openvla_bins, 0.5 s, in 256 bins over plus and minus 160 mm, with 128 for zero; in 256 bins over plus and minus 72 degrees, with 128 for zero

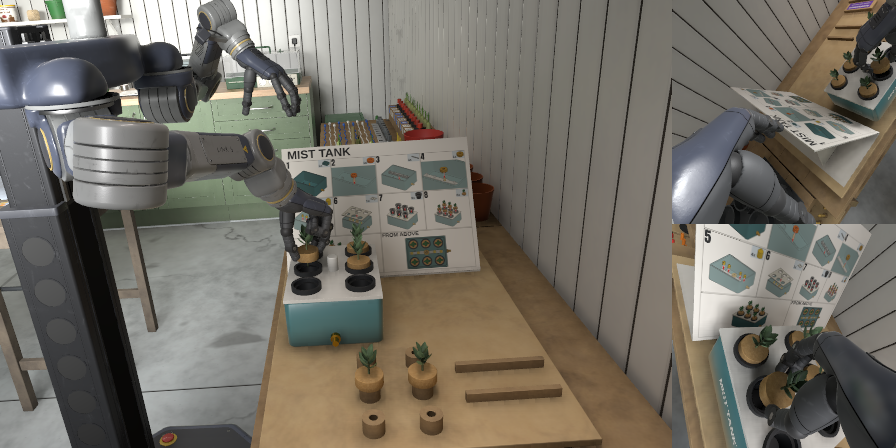R -55 47 1002, 6 93 37, 71 -30 64, 37, tips 15 21 124, 23 73 125, 7 73 125, -10 42 56, -22 42 51. L -154 -256 1220, 6 93 36, -91 -9 40, 96, tips 15 12 123, 21 -106 124, 4 -106 125, -13 -107 122, -28 -104 102. Base. Camera 560, -6 -93 -37

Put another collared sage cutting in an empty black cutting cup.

128 143 133 127 128 128 59 128 128 128 128 128 128 128 128 128 128 128 128 128 128 128 128 128 128 128 128 128 255 128 128 128 128 128 128 128 128 128 128 128 128 128 128 128 128 128 128
